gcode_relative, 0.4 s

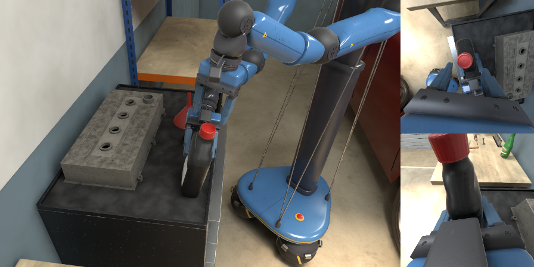R 788 112 117, 62 63 -48, 76 -62 18, 60. L 778 137 260, 18 -6 -98, 40 -91 12, 64. Camera 1194 599 675, -51 -61 -61, -78 62 3

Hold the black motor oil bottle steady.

T1 G91 G1 X-9.8 Y-9.6 Z-4.6 A4.1 B-5.2 C1.3 S50.4
T2 G91 G1 X-11.5 Y-4.3 Z-9.2 A-3.4 B0.5 C-0.8 S64.0
